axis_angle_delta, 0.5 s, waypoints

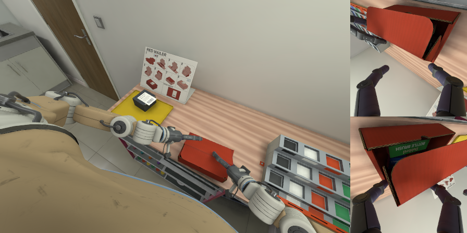R 365 -43 1024, 58 50 -64, -16 84 51, 90, tips 0 -54 146, 0 53 147. L 357 127 1075, 58 -50 -64, -3 77 -63, 88, tips 0 53 147, 0 -52 147. Base. Head 31 53. Camera 78 39 1616, 52 31 -80, 51 -86 0

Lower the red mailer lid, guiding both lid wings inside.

right position: 0.0 0.0 -0.1; rotation: -0.24 -0.41 0.88 0.1; gripper: 7.5; thumb: 0.0 0.2 0.0; index: 0.0 -0.3 0.1
left position: -0.2 -1.4 3.9; rotation: -0.52 0.82 0.25 21.9; gripper: 9.0; thumb: 0.0 0.0 -0.1; index: 0.0 -0.1 0.0
